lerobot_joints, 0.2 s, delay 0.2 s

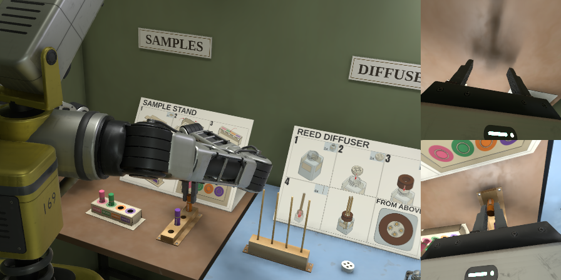R joints 55 43 -67 88 66 -87 57, 474 -243 69, 0 0 -100, -29 -96 0, 15. L joints 82 9 -116 41 -73 67 -77, 583 136 61, 0 0 -100, 96 -29 0, 75. Torso joints 475. Base. Camera -652 -402 782, 91 8 -41, 11 -99 5
{"right_j1.pos": 55.2, "right_j2.pos": 43.4, "right_j3.pos": -67.3, "right_j4.pos": 87.6, "right_j5.pos": 65.7, "right_j6.pos": -86.5, "right_j7.pos": 56.7, "right_grip.pos": 14, "left_j1.pos": 82.2, "left_j2.pos": 9.2, "left_j3.pos": -116.1, "left_j4.pos": 40.6, "left_j5.pos": -73.4, "left_j6.pos": 66.5, "left_j7.pos": -77.2, "left_grip.pos": 68, "t1.pos": 474.7, "forward.pos": 0.0, "left.pos": 0.0, "turn_left.pos": 0.0}

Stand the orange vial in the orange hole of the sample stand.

{"right_j1.pos": 60.5, "right_j2.pos": 41.7, "right_j3.pos": -64.4, "right_j4.pos": 94.7, "right_j5.pos": 68.7, "right_j6.pos": -96.2, "right_j7.pos": 64.1, "right_grip.pos": 8, "left_j1.pos": 82.1, "left_j2.pos": 9.2, "left_j3.pos": -116.1, "left_j4.pos": 40.5, "left_j5.pos": -73.3, "left_j6.pos": 66.5, "left_j7.pos": -77.3, "left_grip.pos": 68, "t1.pos": 474.6, "forward.pos": 0.1, "left.pos": 0.0, "turn_left.pos": 0.0}
